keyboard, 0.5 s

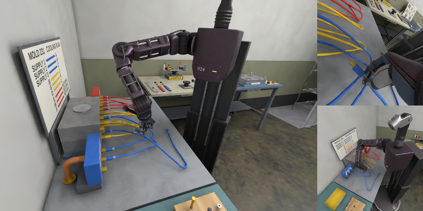R -50 459 621, -15 98 -12, 40 17 90, 5, tips 13 27 105, 20 46 105, 6 44 107, -8 35 47, -18 35 43. Base. Camera 572, 3 44 90, 100 -7 0

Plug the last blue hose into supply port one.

> a36 f1 s107 q29 x5 thumb 0 1 -1
